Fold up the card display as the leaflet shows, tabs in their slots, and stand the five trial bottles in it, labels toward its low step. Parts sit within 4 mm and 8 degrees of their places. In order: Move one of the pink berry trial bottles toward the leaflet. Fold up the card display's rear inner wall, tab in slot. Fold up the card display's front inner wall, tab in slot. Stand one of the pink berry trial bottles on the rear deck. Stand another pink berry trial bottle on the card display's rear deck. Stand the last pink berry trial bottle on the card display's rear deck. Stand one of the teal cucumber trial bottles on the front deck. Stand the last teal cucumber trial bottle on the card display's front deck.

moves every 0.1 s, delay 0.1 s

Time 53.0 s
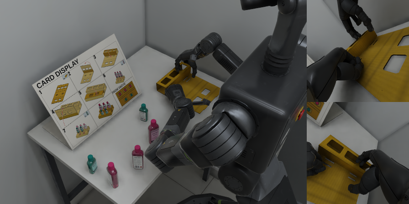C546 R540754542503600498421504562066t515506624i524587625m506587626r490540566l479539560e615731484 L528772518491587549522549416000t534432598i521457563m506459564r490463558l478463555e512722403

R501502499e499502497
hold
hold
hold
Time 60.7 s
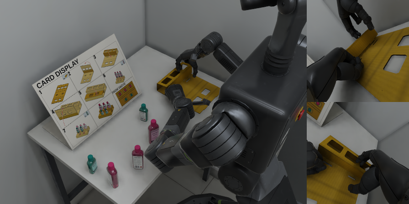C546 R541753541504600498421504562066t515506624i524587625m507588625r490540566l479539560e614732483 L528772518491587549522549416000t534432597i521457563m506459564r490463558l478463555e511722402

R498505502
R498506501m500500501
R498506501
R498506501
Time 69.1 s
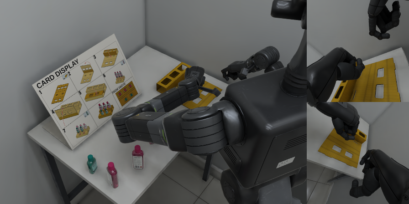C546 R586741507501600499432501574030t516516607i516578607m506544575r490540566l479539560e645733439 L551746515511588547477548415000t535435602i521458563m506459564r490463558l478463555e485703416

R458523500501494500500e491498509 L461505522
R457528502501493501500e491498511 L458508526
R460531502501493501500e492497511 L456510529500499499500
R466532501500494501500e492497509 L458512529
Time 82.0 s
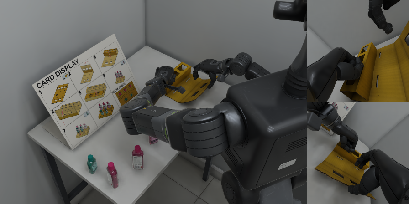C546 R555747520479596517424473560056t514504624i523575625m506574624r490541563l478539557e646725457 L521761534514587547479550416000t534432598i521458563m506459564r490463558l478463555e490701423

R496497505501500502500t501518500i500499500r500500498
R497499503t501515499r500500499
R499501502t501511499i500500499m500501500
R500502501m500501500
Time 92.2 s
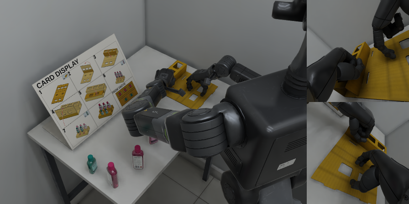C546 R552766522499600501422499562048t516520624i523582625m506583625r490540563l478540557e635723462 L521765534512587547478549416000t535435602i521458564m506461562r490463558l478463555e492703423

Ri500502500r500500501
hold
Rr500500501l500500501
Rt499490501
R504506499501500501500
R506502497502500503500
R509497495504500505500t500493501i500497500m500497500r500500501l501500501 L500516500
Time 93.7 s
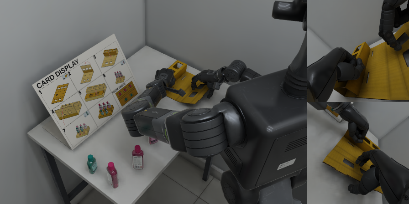C546 R557763518490599509422486561063t515507624i523584625m506584625r490540566l479539559e644726456 L521765534512587547478549416000t535435602i521458564m506461562r490463558l478463555e492703423

R505500499501500502500 Lm499499515
R509499497502500503500
R508499498
hold
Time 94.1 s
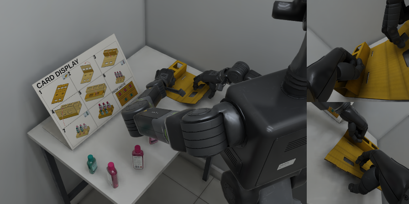C546 R559762517487599510423483561061t515509624i523584625m506584625r490540566l479539559e647726455 L521765534512587547478549416000t535435602i521458564m505461562r490463558l478463555e492703423

R500501502
R499502502500500500500
hold
hold
L500503500
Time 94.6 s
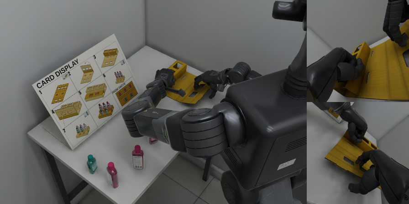C546 R559762517487598511423483561061t515509624i523584625m506584625r490540566l479539559e648727454 L521765534512587548478549416000t535435602i521458564m505461562r490463558l478463555e492703423

L500503498
L500501499m501500512
L500498499m501500506
L501491499m500500505
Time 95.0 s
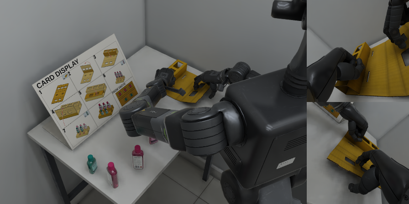C546 R559762518487599511423483561061t515509624i523584625m506584625r490540566l479539559e648727454 L521764533512587547478549415000t535435602i521458564m505461570r490463558l478463555e490702422

L501484500m500500502
L499481502m500499496
L494484503m500498492
L490490507500498501500m500499492
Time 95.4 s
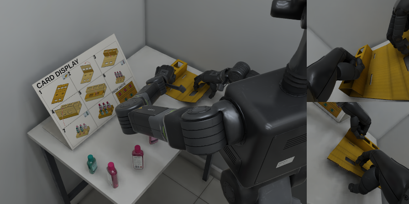C546 R559763518487599511423483561061t515509624i523584625m506584625r490540566l479539559e648727454 L521759534512587547478549415000t535435602i521458564m506461574r490463558l478463555e487699422

L489496510500496502500m500500494
L493498508500496502500m500501496
hold
hold
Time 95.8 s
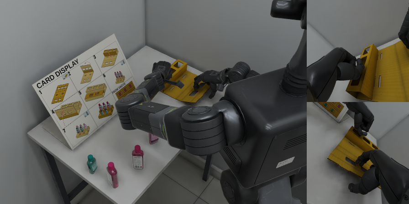C546 R559763518487599511423483561061t515509624i523584625m506584625r490540566l479539559e648727454 L517757537509588547481548414000t535435602i521458564m506460565r490463558l478463555e487697424

hold
hold
R503498505500498500500t500502500 L500504504500501499500
R506497509500497501500t500508500i500497500m500497500r500500499l500500499 L501508509500502498500
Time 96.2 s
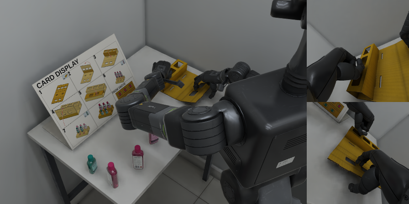C546 R559763518487599511423483561061t515509624i523584625m506584625r490540566l479539559e648727454 L516757537508588547481548414000t535435602i521458564m506460564r490463558l478463555e487697424

R505497509t500503500i500498500m500498500r500500501l500499500 L501510508
R501497504501499501500t500505500i500495500m500495500 L501509503
R499497501t500504500i500495500m500495500r500500501l500500501 L500508499
R498497499502500501500i500495500 L500507498
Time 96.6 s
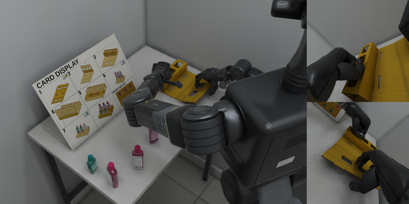C546 R560762521485598511421482559052t515514624i523581625m506581625r490540566l479539560e650725456 L517760540511588547480548415000t535434601i521457564m506460564r490463558l478463555e492698428

R498497500502500502500t500504500i500495500m500495500 L500509498500500500500
R499497501501500502500t500503500i500495500m500495500 L500510499
Rt500503500i500496500m500495500 L501510499t500503503
Rt500505500i500497500m500498500r500500499l500500499 Li500501500
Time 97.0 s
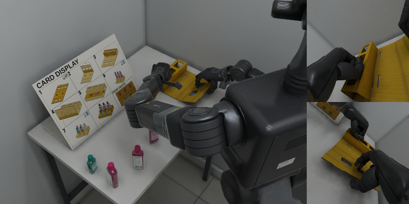C546 R560761521483598512421479558041t515519624i523575626m506575625r490540566l479539560e650725456 L517761540512587548481549415000t535432599i521457564m506460564r490463558l478463555e493698428

R499500501t501513498i500493499m500495499r500500497l500500497 Lt499505504
Rt499500500i500499500m500499500r500500499l501500500 Lt499506505
Rt499498500r500500501l500500501
Rt499494501m500502501 Lt499506506
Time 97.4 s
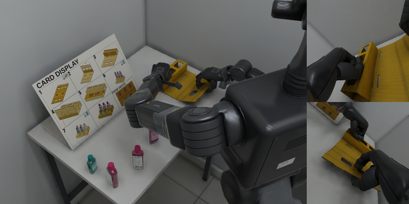C546 R559760521483598513421479558030t515525624i523570625m506571625r490540565l479539559e650725456 L517761540512587547481549415000t534432599i521457564m506460564r490463558l478463555e493698428

Lt499507506
R500501502
Lt500508507
hold
Lt500508507
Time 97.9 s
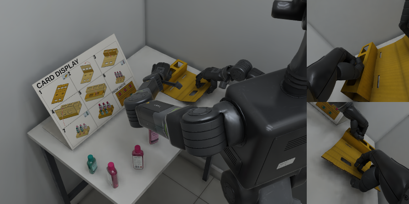C546 R560761521483598513421479558036t515521624i523572625m506573626r490540566l478539560e649725456 L517761540512587547481549415000t534433600i521457564m506460564r490463558l478463555e493698428

Lt500509507
hold
L500511499t500510508
L500514499
L500517498
L500519498t499511508
hold
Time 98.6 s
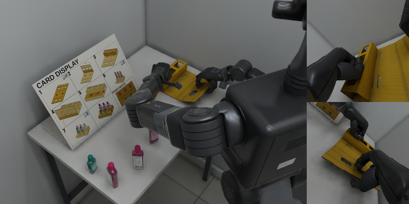C546 R560761521483598513422479558036t515521624i523572625m506573626r490540566l478539560e649725456 L517761540513587548481549415000t534432599i521457564m506460564r490463558l478463555e494698428

L500518499
hold
Lt499513510
Lt499514510
Rt500503500i500497500m500497500 L500518499t499515511
R500500501t501505499m500497499r500500499l501500499 L500519499t499516512
R500500499t500503500m500498500l501500500 L500520499t499517513
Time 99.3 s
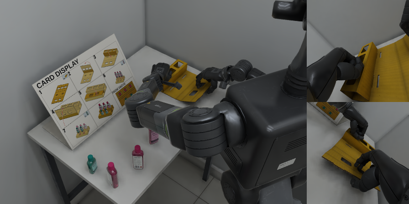C546 R560761521483598513422479558034t515522624i523571625m506571626r490540566l478539560e649725456 L517761540513587548481549415000t534431598i521457564m506460564r490463558l478463555e494698428

R500501500499500499500m500499500
R499502501498500498500t501508499i500495499m500496499r500500499l500500499 Lt499518513
R499503503497500497500t500501500i500498500m500498500r500500501l499500500
R499506503496500495500t500503500i500495500m500495500l500500501
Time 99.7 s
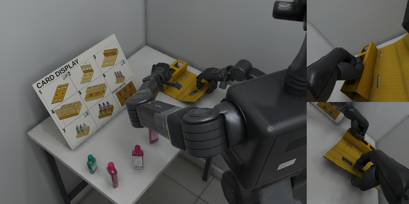C546 R560761520485598511421481559025t515528624i523567625m506568625r490540565l479539559e649725456 L517761540513587548481549415000t534431599i521457564m506460564r490463558l478463555e494698429

R499508503494500492500t499501501r500500501l500500501 Lt498519513
R498509502493500491500t500505499i500498499m500498499r500500499l501500499
R498510502492500490500t500507498r500500498l500500498
R498510502492500490500t501512497i500496499m500496499r500500497l500500497
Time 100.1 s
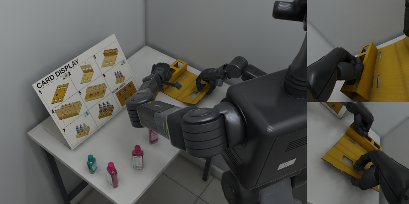C546 R560763520494600504420493560025t515526625i523565625m506566625r490540566l479539559e646724459 L517761540513587548481549415000t534432599i521457564m506460564r490463558l478463555e494698429

R498510502491499489500t501513497m500495499r500500497
R498510502491499488500t501515497l500501498 Lt498519512
R497510503490500487500t501517496i499496499m500495499r500501498l500501498
R496509503490500486500t501518496i499495500
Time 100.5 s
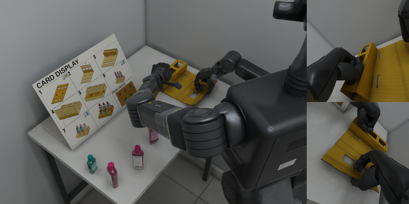C546 R560764521507600494420509559024t515524625i524563624m506562624r490540563l478540556e639721465 L517761540513587548481549415000t534432599i521457563m506460564r490463558l478463555e494698429

R497508503492500488500t501519495i499495499r500501498 Lt499519513
R498507503494500492500
R499506502t502520494i500495499m500498499l501500499
hold
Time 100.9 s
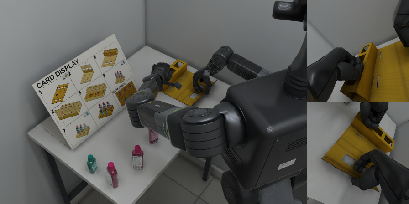C546 R559765521519597485422524558018t515527625i523559623m506560623r490541561l478540555e632717469 L517761540513587547481549415000t534432598i521457563m506460564r490463558l478463555e494698429

Rt502520494m500497499r499500499 Lt499519512
Rt502520494i500499500l500500499
Rt502521494i499499500r500501499
R497504503500499499500t502521493i499498499m500499499r500501499
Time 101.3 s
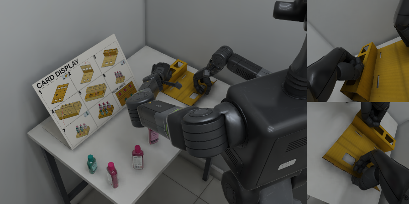C546 R559765521520597485422525558012t515530624i523556623m506557622r490541560l479540554e631717470 L517761540513587547481549415000t534432598i521458563m506460564r490463558l478463555e494698429

Rt502522493m500498500r500501499l500501499
R495503505497500496500t502522492i500498500m500498499r500501498
R491504507494500492500t502523492l500501499
R489504508493500491500t502524491m500498499l500500499
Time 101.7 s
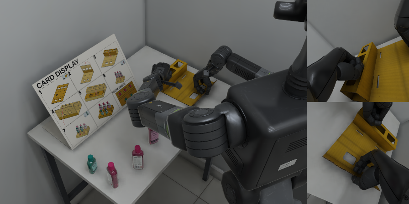C546 R560766521524596483423529557008t516532623i522554622m506556621r490542558l478541553e630716470 L517761540513587547481549415000t534432598i521458563m506460564r490463558l478463555e495698429

R489503508494500493500t502522492r500500498l500500498 Lt499518512
R489501508496500496500t502519493m500500501 L500522498
R490500507t502517495i500499500m500499501l500501499
R491500506t502516495i500500501m500500501
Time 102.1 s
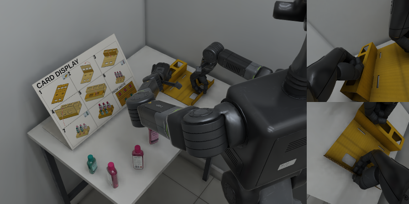C546 R558766522532591476427541554005t515534623i522553622m506555621r490542556l478541551e621711474 L517761540513587547482549415000t534432597i521458563m506460564r490463558l478463555e495698429

Rt500499501i502508503m500506503r500500502l501500502 Lt499518513
Rt500500501m500507503r500498507l501498506 Lt499517513
hold
R497502503500500500500t501506500i501507503m500505503
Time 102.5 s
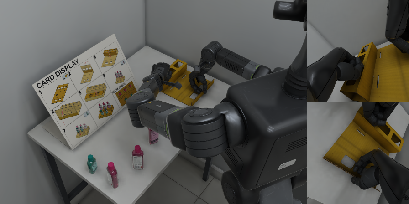C546 R557766523532592476426540554014t514527625i523555623m506557623r490541560l479540555e619710474 L517761540513587547482549415000t534432597i521458563m506460564r490463558l478463555e495698429

R497502503t501509499i501508503r500500502l500500502 Lt499517512
Rt501511498i501509503m500506503r500500502l500500502
Rt502512497i502510503
R499501502t502513497i502511503m501507503r500500502 Lt500516512
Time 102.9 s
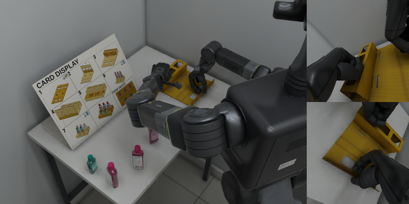C546 R557766523532591476426540554015t514527626i523556624m506558624r490541564l478540558e619710474 L517761540513587547482549415000t534432597i521458563m506460564r490463558l478463555e495698429

Rt502513497i502512503
Rt502513497i502512503m501507503l501499501
Ri502512503
Rt502513496i502512503
R497504504i502513503m500506503
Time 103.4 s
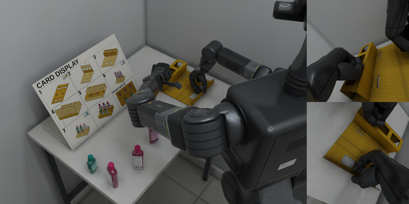C546 R557765523532592476426540554014t515530625i523558625m506560625r490540566l479539560e620710474 L517761540513587547482549415000t534432597i521458563m506460564r490463558l478463555e495698429

R496505504499500499500t501513496
R495505505t501513496i502514503 Lt499516512
Rm500507503
Rt502514496i503515503
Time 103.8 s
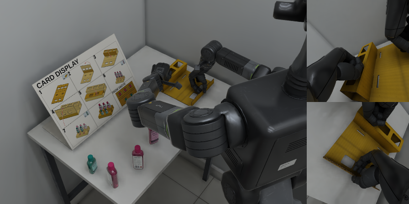C546 R557765523533591475427541554012t515531625i523558625m506559625r490540566l479539560e619709475 L517761540513587548482549415000t534432597i521458563m506460564r490463558l478463555e495698429

Rt502514495i503516503 Lt499515512
Rm500508503
Rt502515495i503517503m500509503
R495503505
